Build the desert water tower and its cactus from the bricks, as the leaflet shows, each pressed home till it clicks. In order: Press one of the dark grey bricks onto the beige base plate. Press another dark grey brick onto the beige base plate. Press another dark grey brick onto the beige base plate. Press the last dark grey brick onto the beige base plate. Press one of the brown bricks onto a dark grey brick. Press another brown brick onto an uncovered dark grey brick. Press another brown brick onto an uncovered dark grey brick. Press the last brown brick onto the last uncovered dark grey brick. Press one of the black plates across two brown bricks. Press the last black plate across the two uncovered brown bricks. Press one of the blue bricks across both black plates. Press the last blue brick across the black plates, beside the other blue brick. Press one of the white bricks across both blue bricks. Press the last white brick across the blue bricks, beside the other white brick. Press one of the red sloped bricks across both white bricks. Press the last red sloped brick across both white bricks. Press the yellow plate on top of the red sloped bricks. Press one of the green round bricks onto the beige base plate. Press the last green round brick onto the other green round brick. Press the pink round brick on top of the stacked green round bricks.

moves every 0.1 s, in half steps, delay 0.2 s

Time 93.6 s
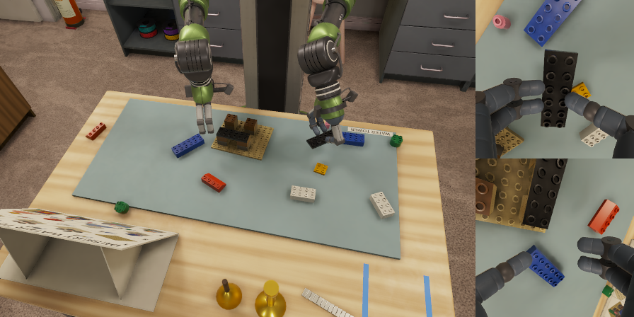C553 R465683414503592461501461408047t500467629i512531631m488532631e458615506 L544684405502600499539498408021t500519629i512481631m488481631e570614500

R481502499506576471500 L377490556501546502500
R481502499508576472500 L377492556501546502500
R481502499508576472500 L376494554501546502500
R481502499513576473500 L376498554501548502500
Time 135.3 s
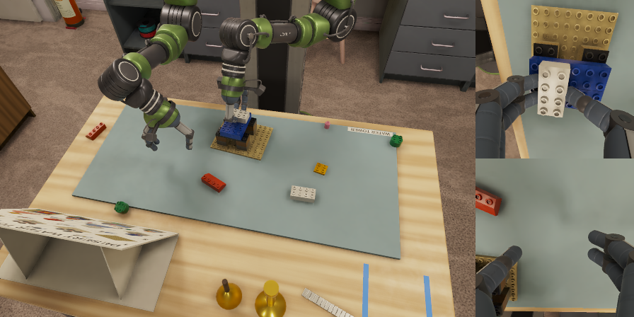C553 R442680399500600500401500512078t500452645i512547646m488547646e448639482 L487679425502600508466508406025t500519642i512477646m488477646e560645483

L504498505t500502500i500497500m500497500
L504494505
L501472504
L501452502t500506503i500504500m500504500
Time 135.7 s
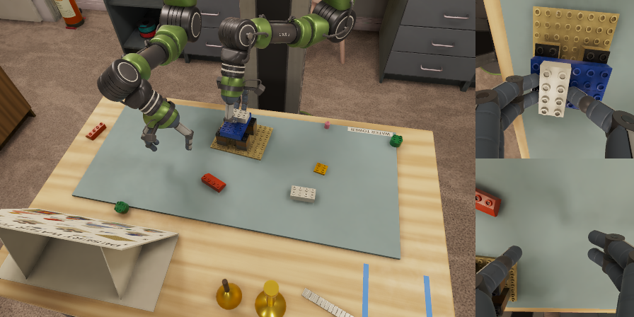C553 R441680399500600500401500512078t500452645i512547646m488547646e448640482 L487679425503600509466510407030t500522642i512475646m488475646e560645483

L501456502498500501500i500511500m500512500
L501474504494500502500i500511500
L501492504492500502500i500511500m500512500
L501498504492500502500t500495500i500501499m500501499
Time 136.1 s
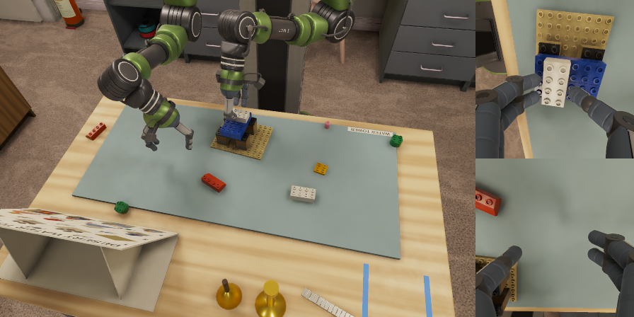C553 R442680399500600500401500512078t500452645i512547646m488547646e448640483 L487673425503600509466509407031t500527645i512479646m488480647e559645483

L501500504493500504500t500483495i500508496m500508496
L501500502493500504500t500494500i500504500m500503500
L501502502493500504500t500491501i500502501m500502501
L501502502492500502500t500495503i500500502m500500502
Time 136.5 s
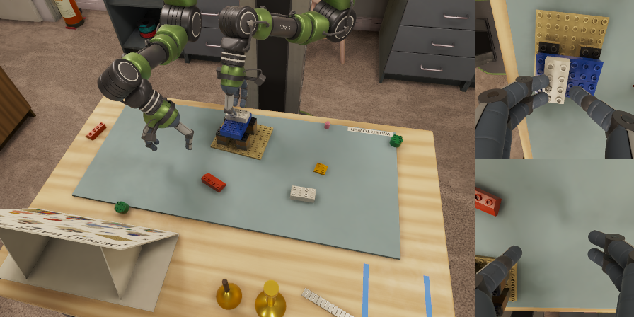C553 R442680399500600500401500512078t500452645i512547646m488547646e448640483 L487672425502600505466505406020t500523644i512486645m488486645e560645484

L502506501494500502500t500494499i500504499m500505499
L502512501t500482491i500517493m500517493
L501520502t500497499i500501500m500502500
L501526502t500490497i500505498m500505498
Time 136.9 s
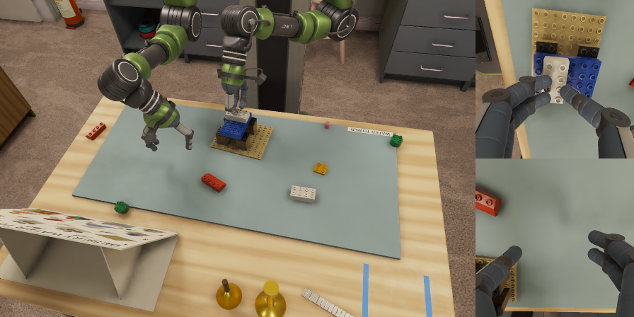C553 R442680399500600500401500512078t500452645i512547646m488547646e448640483 L487673425500600501466501406008t500514645i512489646m488489646e562645485

L501528502t500506505i500492504m500492504
L503534503m500494502
L504534505t500510506i500492503m500494502
Lt500512507i500492504m500493503
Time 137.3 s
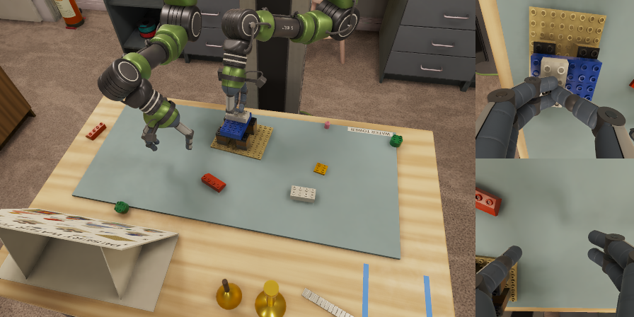C553 R442680399500600500401500512078t500452645i512547646m488547646e448639483 L487675425499600500466499406000t500504641i512495644m488495644e563645485

L504534507t500514507i500491504m500492503
Lt500516508i500490505m500491504
Lt500518509i500489505m500490504
Lt500520509i500488505m500489504
R508500498 L504520507t500524509i500485505m500486504
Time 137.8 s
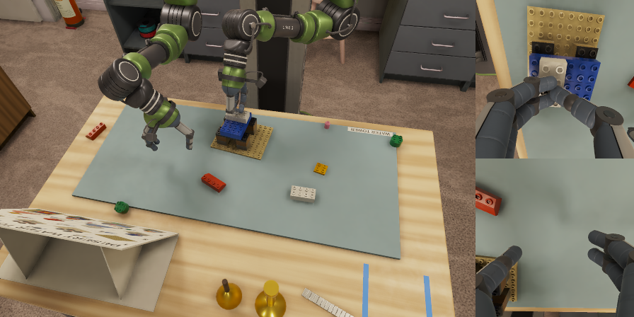C553 R442680399500600500401500512078t500452645i512547646m488547646e448639482 L487675425499600499466498406000t500503641i512494644m488494645e563645485

R522500491 L504492507t500527509i500484505m500485504
R547502484 L516462504503494497500t500535507i500476504m500478503
R579504472 L537434497502482499500t500538502i500468502m500470501
R607504466 L564414491500466500500t500517496i500470498m500474498
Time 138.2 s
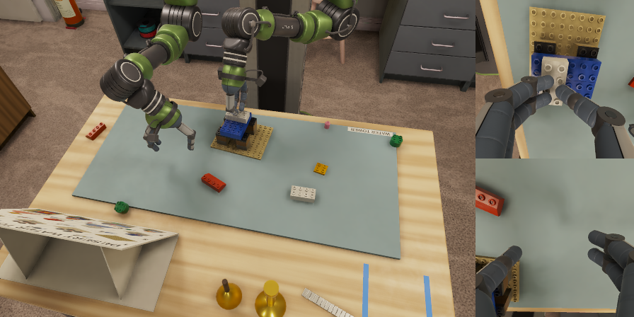C553 R444680398500600500401500512078t500452645i512547646m488547646e449640482 L487674425500600500466500406015t500519648i512488647m488487647e563645485

R625504463 L591414489500452500500t500511496m500480498
R630504459 L611426486500442500500t500507497i500488498m500486499
R631506457 L622436482500434500500t500506499m500493500
R629506457499502498500 L627446479499432498500i500498500
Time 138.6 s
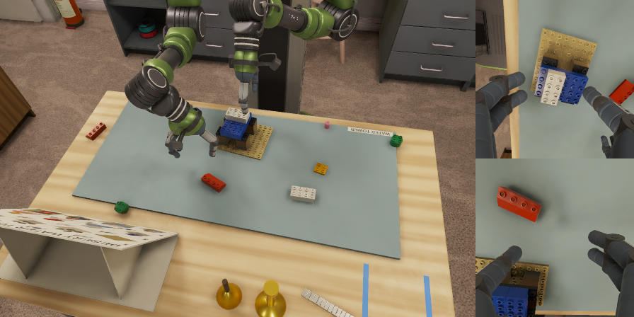C553 R461681392500600500401500512078t500452645i512547646m488547646e453639479 L498661423500600500485500401070t500544646i512455647m488458646e563645485

R629508457 L629456478499430498500
R630508459 L624468482499434498500
R632508458 L610480484499440498500
R632508458 L588490488501452498500
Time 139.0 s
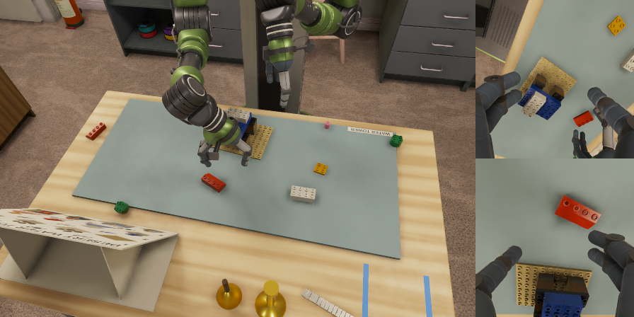C553 R482682384500600501401500513078t500452645i512547646m488547646e459636473 L518652419499600500523500403079t500549645i512452647m488453647e565645487

R629508457 L562498492501464498500
R627510458 L538502495499478498500
R627510458 L518502499
R618512462
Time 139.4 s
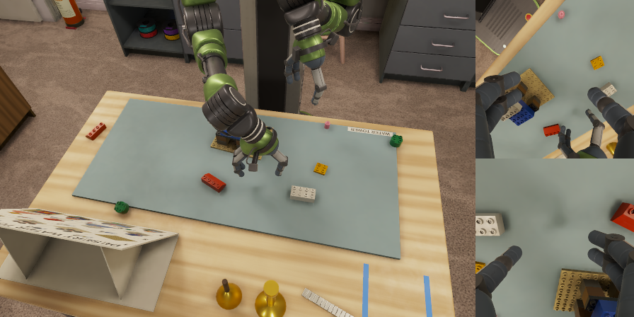C553 R504684377500600501401500513078t500452645i512547646m488547646e467631464 L533651417499600500548501413079t500549645i512452647m488453647e566645488

R603510467
R580510476
R556506483
R533504490
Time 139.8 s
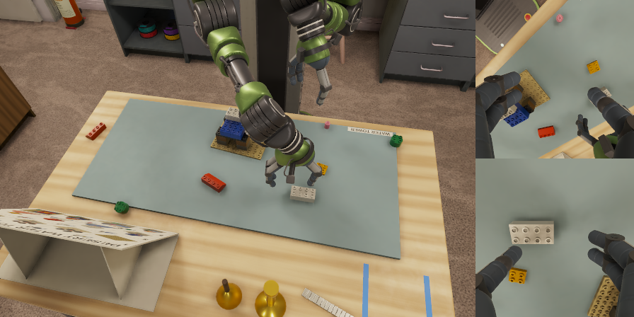C553 R524686370500600501401500513078t500452645i512547646m488547646e477622454 L534651417500600500551500414079t500549645i512452647m488453647e566645489

R516500497
hold
R501498502
hold
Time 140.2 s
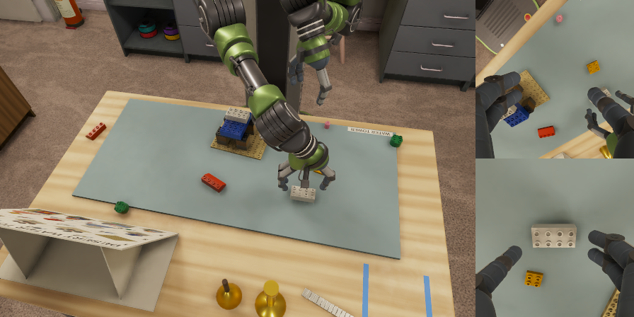C553 R529687368500600500401500513078t500452645i512547646m488547646e481616450 L534651417500600500551500414079t500549645i512452647m488453647e566645489

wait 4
R497498503 L497500503
hold
hold
hold
R498500501500504500500
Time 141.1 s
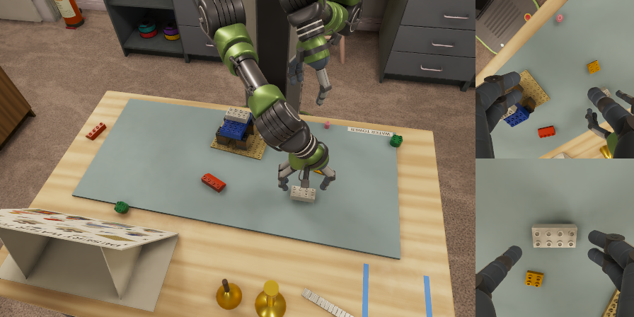C553 R529687368500600500401500513078t500452645i512547646m488547646e481616450 L534651417500600500551500414079t500549645i512452647m488453647e566645489

R500502500498510501500
R501506502499514502500
R501512502499516502500
R499526502500512500500
R499540502t500505500i500496500m500495500
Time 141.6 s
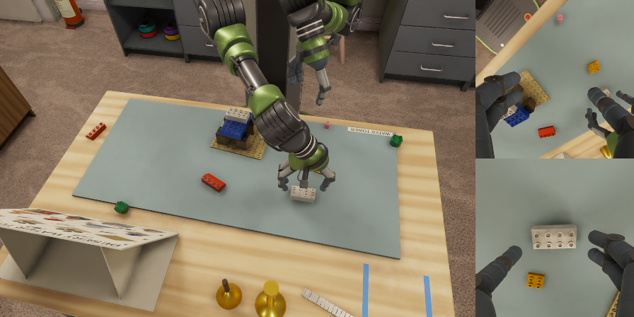C553 R529688367500600500402500518078t500452645i512547646m488547646e482617451 L534651417500600500551500414079t500549645i512452647m488453647e567645489

R499540502i500495500
R499530502t500505500i500495500m500494500
R499516502t500505500i500495500m500495500
Rt500505500i500495500m500495500
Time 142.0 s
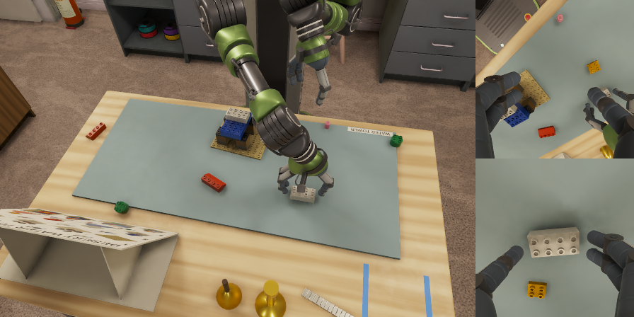C553 R529693368500600500402500522073t500455645i512545646m488544646e482616450 L534651417500600500551500414079t500549645i512452647m488453647e567645489

Rt500505500i500495500m500495500
R499496502t500505500i500495500m500495500
R499484502t500500501i500495500m500500501
R499466502t500507500m500495500
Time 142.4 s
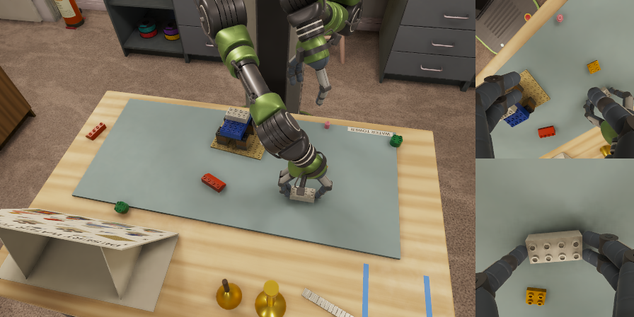C553 R529695368500600500403500522062t500460645i512539647m488539646e482616449 L534651417500600500551500414079t500549645i512452647m488453647e567645489

R495446506t500521496i500485498m500484498
R488430514t500535489i500476495m500474494
R465428538500504500500t500536487i500472493m500472493
R443430561t500536487i500470492m500469492
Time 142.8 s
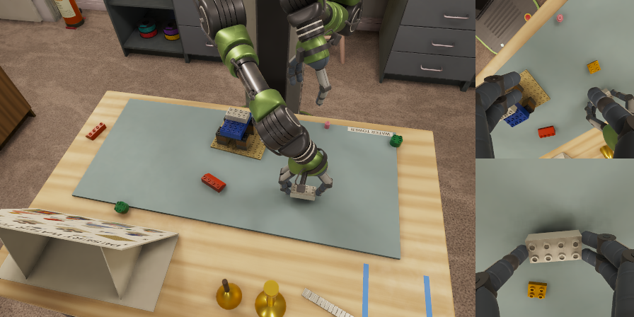C553 R529690368500600500402500522058t500462646i512538647m488538647e481619452 L534651417500600500551500414079t500549645i512452647m488453647e567645489

R424440581501506502500i500469492 L499498502
R415448592501508502500
R410456598501508502500
R409462600502508499500
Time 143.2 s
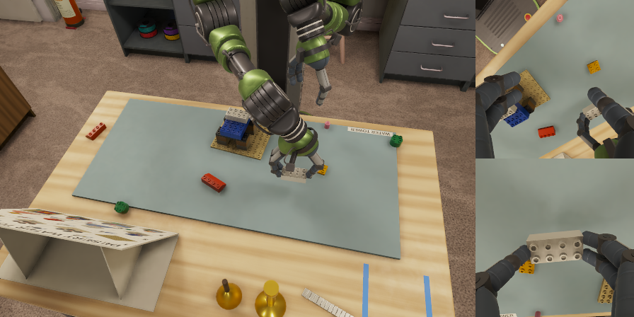C553 R522680375500600499403500524057t500464645i512538647m488538647e476628462 L534651417500600500551500414079t500549645i512452647m488453647e567645489

R407468601502508499500
R407472601502508501500
R407478601502508501500
R407482601501508502500
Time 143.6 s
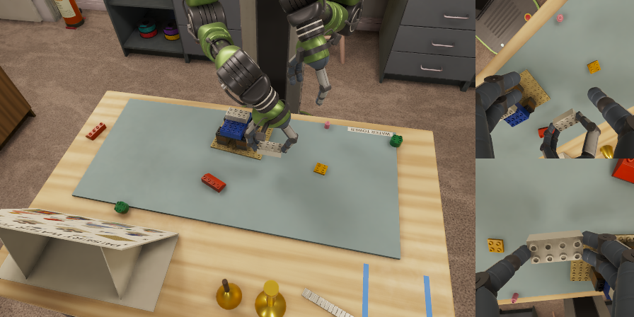C553 R507673391500600499404500529057t500464645i512538647m488538647e467638478 L534651417500600500551500414079t500549645i512452647m488453647e566645489

R412490595
R421498586502506501500
R442512563
R461526543
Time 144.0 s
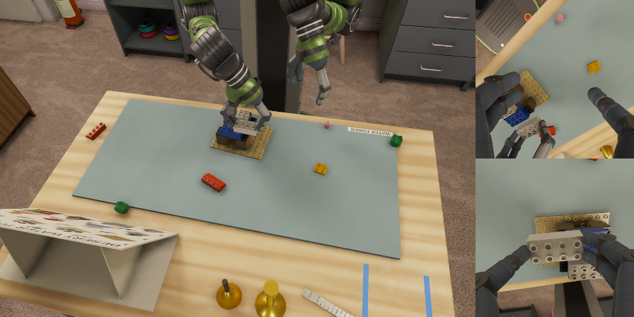C553 R492670408500600499406500533057t500464645i512538647m488538647e461643494 L534651417500600500551500414079t500549645i512452647m488453647e566645489

R480532523500502500500
R491530511
R497520505
hold
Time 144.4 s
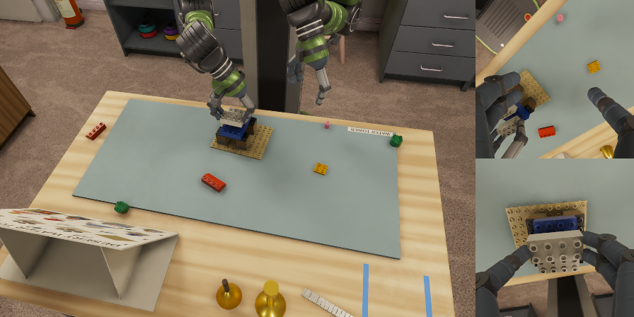C553 R484673417500600500406500535057t500464645i512538647m488538647e458645505 L534651417500600500551500414079t500549645i512452647m488453647e566645489

hold
hold
hold
hold
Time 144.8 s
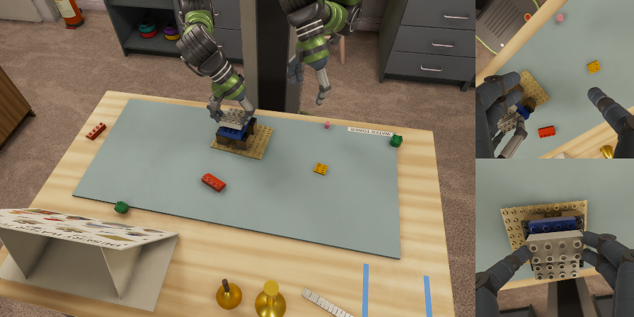C553 R484675417500600500406500535057t500464645i512538647m488538647e458645506 L534651417500600500551500414079t500549645i512452647m488453647e566645489

hold
R502500501
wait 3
R503500503504500501500
R506502505507500502500
R506506507
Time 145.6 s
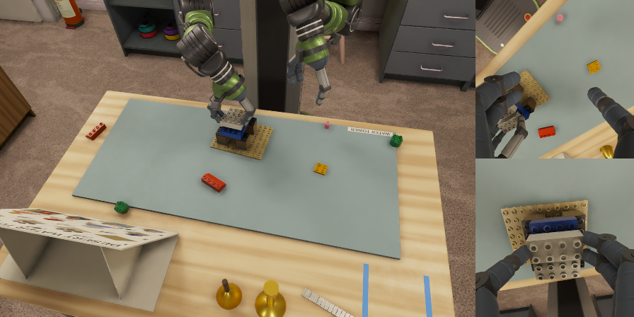C553 R484676417500600500406500535057t500464645i512538647m488538647e458645505 L534651417500600500551500414079t500549645i512452647m488453647e566645489

R504508505
R499508504
hold
R497502505
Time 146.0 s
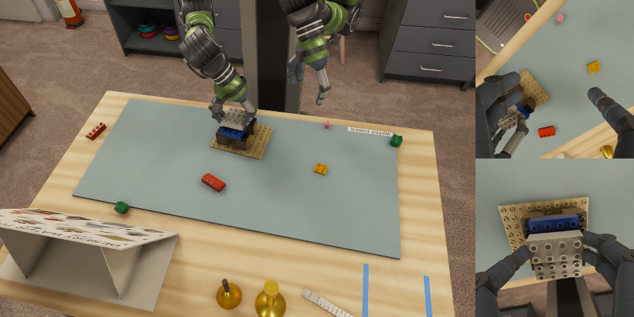C553 R485677418499600503406498535057t500464645i512538647m488538647e458645504 L534651417500600500551500414079t500549645i512452647m488453647e566645489

R500502506
R502500506
R505500503
R504502501
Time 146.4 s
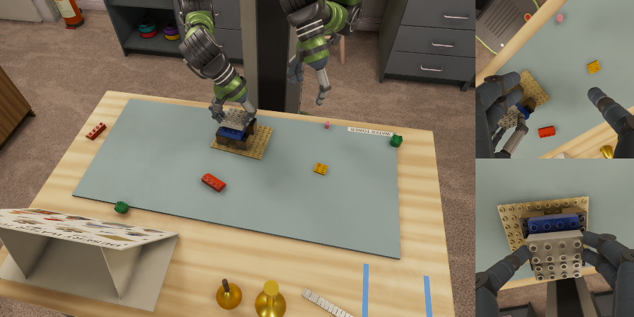C553 R485677418499600503406498535057t500464645i512538646m488538647e458645505 L534651417500600500551500414079t500549645i512452647m488453647e566645489

R503502497
R499508498
R498516501
R499522502
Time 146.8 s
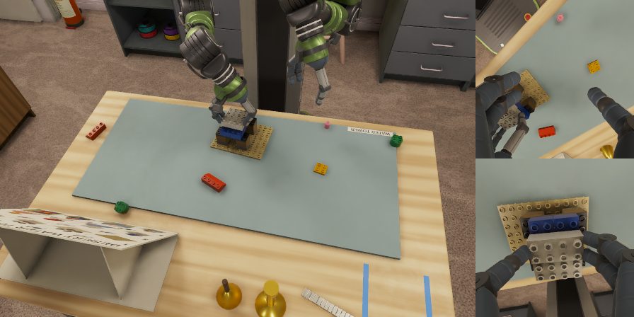C553 R485677418499600503406498535057t500464645i512538646m488538647e458645505 L534651417500600500551500414079t500549645i512452647m488453647e566645489

R501528502
R501530502
R501530502
R501528502503500503500
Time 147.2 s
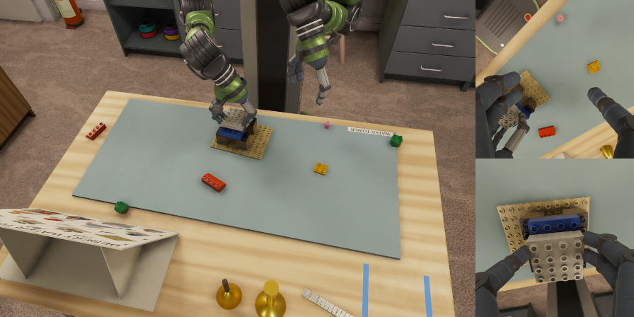C553 R485678418499600502406498535057t500465644i512538646m488538647e458645505 L534651417500600500551500414079t500549645i512452647m488453647e566645489

R501528502504500505500
R499526502504500507500
R499526502505500509500
hold
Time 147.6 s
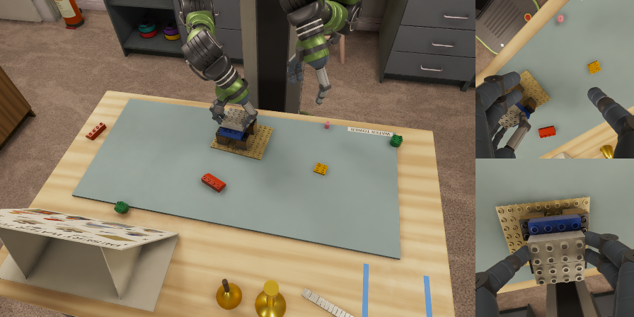C553 R485679418497600503407496535057t500466644i512539646m488540646e459645504 L534651417500600500551500414079t500549645i512452647m488453647e566645489

hold
hold
hold
R497512503t500517496i500484498m500483498
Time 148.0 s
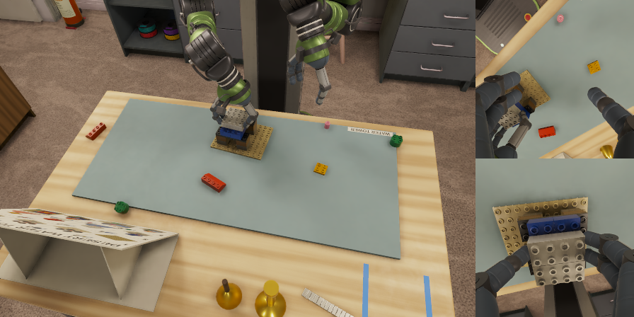C553 R485679418494600504407493535057t500466644i512539646m488540646e459645503 L534651417500600500551500414079t500549645i512452647m488453647e566645489

R497502503t500501500i500500501m500500501
R499500502t500499500i500501500m500501500
R499500502t500498500i500503500m500503500
R499498502t500497500i500503500m500503500
R499492504t500493501i500505500m500505500 L499500502
R499478504t500492501i500503500m500503500 L489508497500498500500
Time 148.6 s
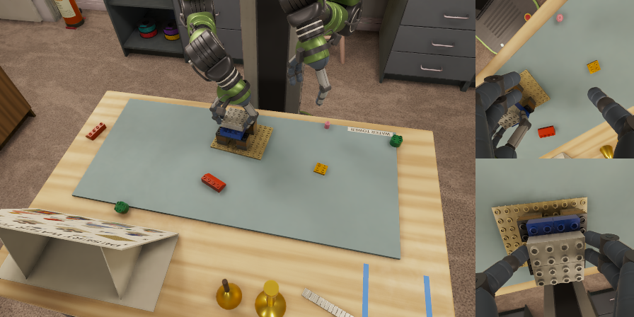C553 R485679418493600505407492535062t500462644i512542646m488542647e459645503 L534651417500600500551500414079t500549645i512452647m488453647e566645489

R499464502t500494502i500501500m500501500 L473518487500494500500
R490456503500504500500i500499500m500499500 L447534470500490500500
R476456503500510500500t500496501i500503500m500502500 L422546456500488500500
R442466509499526498500i500503500m500503500 L404554445500484500500
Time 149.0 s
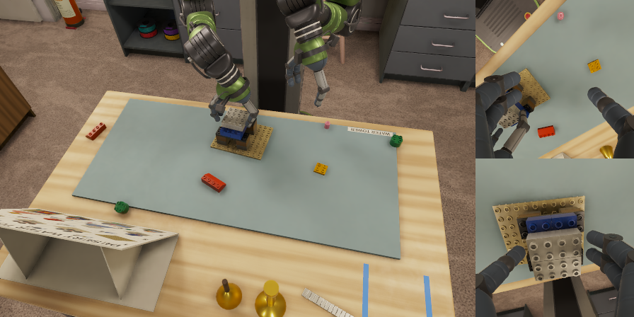C553 R485676418493600505407492535073t500455645i512545647m488545647e459645503 L532652416500600500552500414079t500549645i512452647m488453647e566645488

R406480514499542498500 L394554440500482500500
R379494520499554498500 L390552439500482500500
R366504521498558499500 L387550438498482501500
R362510520498560501500 L387550438499482502500
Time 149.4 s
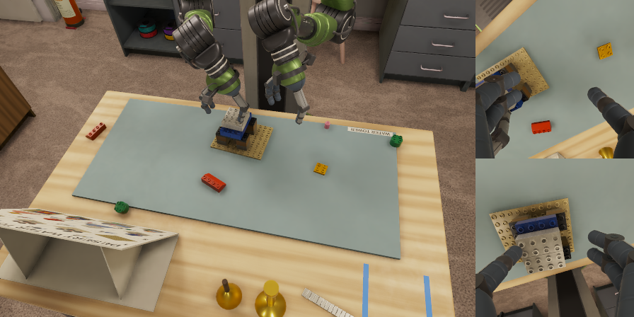C553 R474670419495600505414493550078t500452646i512547647m488547647e457645506 L516662406500600500560500420079t500549645i512452647m488453647e555644476

R360514521498562501500 L387550436499482502500
R360516521498562501500 L389550435499482502500
R360518521496562501500 L389552437498482501500
R360520521496562501500 L392556438498482501500
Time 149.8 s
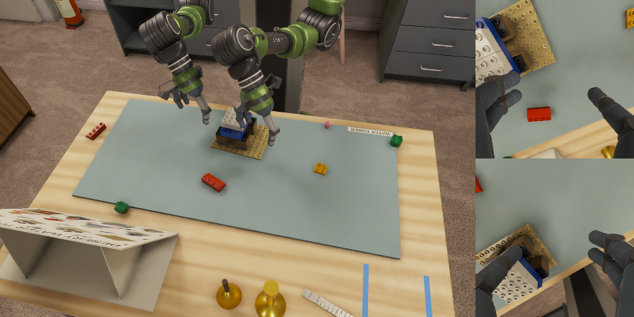C553 R454671422498600506433494574079t500452646i512547647m488547647e457645512 L499669397500600500567500426079t500549645i512452647m488453647e545641467

R361522523497562503500 L399560442498482501500
R360522521499560502500 L412560449501484502500
R362524520499560502500 L429556459501488502500
R362524520497560503500 L452546471501492502500
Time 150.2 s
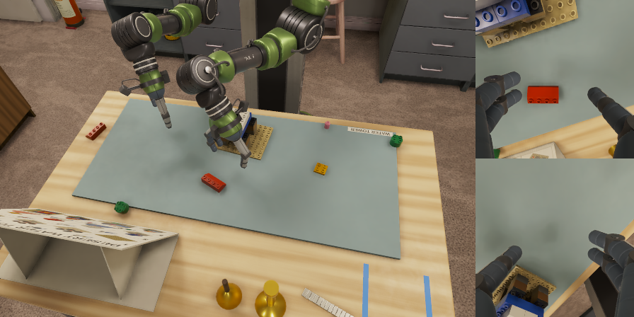C553 R431674426501600504463496593079t500452646i512547647m488547647e458645514 L480679386501600500575499434079t500549645i512452647m488453647e530633456

R364528520497562503500 L470532484499494502500
R365530522497562503500 L486518494
R364530520499560504500
R364532520499560504500
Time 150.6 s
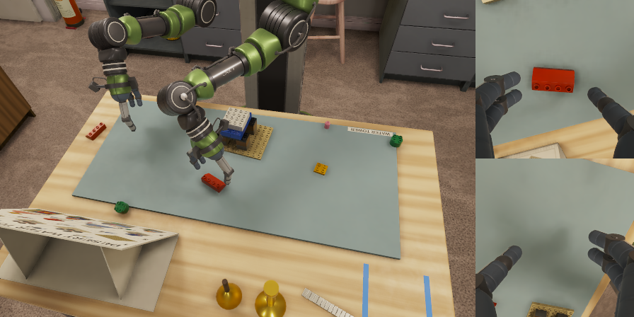C553 R407679429502600503497497600079t500452646i512547647m488547647e456645512 L470687380500600501579500438079t500549645i512452647m488453647e521625448

R368534519499558504500
R382536517497552505500
R402532513497544505500
R432528510499530502500
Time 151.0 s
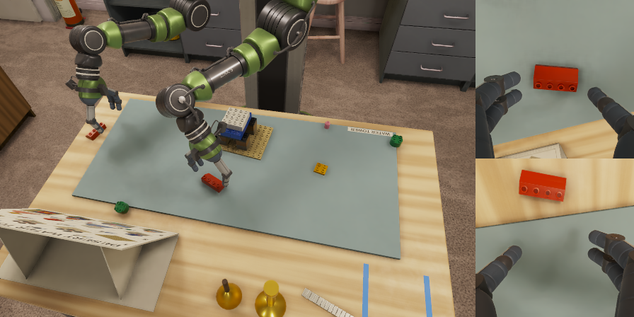C553 R385684432502600501532498595079t500452646i512547647m488547647e451645507 L469688380500600500579500439079t500549645i512452647m488453647e520624448

R460522506499520502500
R480514504
hold
hold
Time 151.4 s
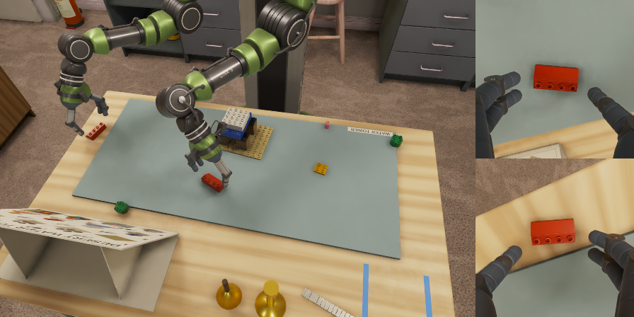C553 R371690434501600500550499586079t500452646i512547647m488547647e446644504 L469688380500600500579500439079t500549645i512452647m488453647e520625448

hold
R502498501
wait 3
R504496501 L504498499
hold
hold
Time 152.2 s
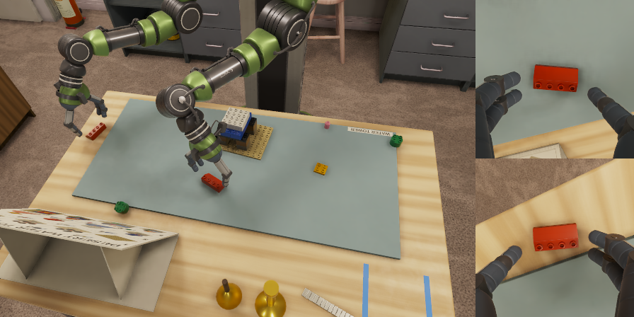C553 R370691434500600500552500585079t500452646i512547647m488547647e446644504 L469688380500600500579500439079t500549645i512452647m488453647e520625448

L504498501
hold
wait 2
R502494501500498500500 L501508502
R503494503 L501518502499500498500
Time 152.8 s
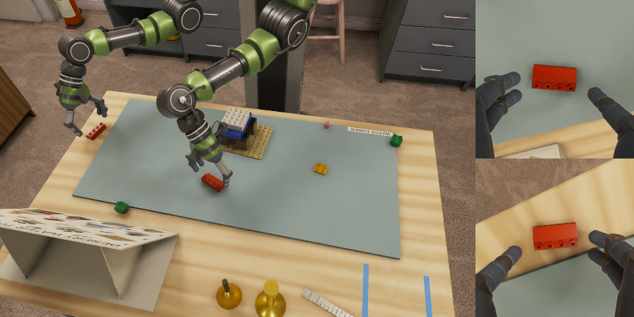C553 R370691434500600500552500585079t500452646i512547647m488547647e446644504 L469688380500600500579500439079t500549645i512452647m488453647e520625448

R503518503 L500534500
R503546503500498500500t500504500i500496500m500496500 L500544500t500496500i500504500m500504500
R502554501i500495500m500495500 L502540501t500495500i500505500m500505500
R502544501t500504500i500495500 L502530501t500495500i500505500m500505500
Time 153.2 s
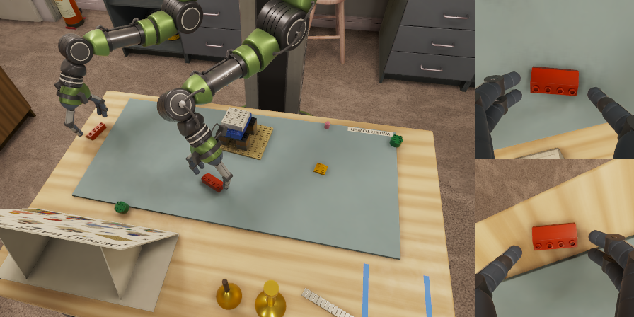C553 R370692435500600500551500586079t500452646i512547647m488547647e446644504 L469692380501600500579499439079t500549645i512452647m488453647e520624447

R502526501t500505500i500495500m500495500 L502516501t500495500i500505500m500505500
Ri500495500m500495500 L502508501t500495500i500505500m500505500
Rt500505500i500495500m500495500 Lt500495500i500505500m500505500
Rt500505500i500495500m500495500 L502498501t500495500i500505500m500505500
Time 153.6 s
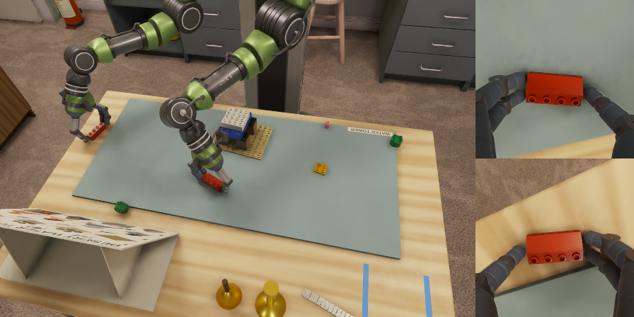C553 R370699435500600500551500586068t500457646i512542647m488542647e447644504 L469697379501600500579499439067t500543645i512458647m488459647e519623446

R501490502t500505500i500495500m500495500 L502484501t500495500i500505500m500505500
R500478500t500500499i500499500m500495500 L503464503500502500500t500499500i500501500m500505500
R502460501t500513498i500490499m500490499 L505436509500508500500t500487498i500509499m500509499
R502448501t500527493i500480496m500481496 L511416522500518500500t500473493i500520496m500519496
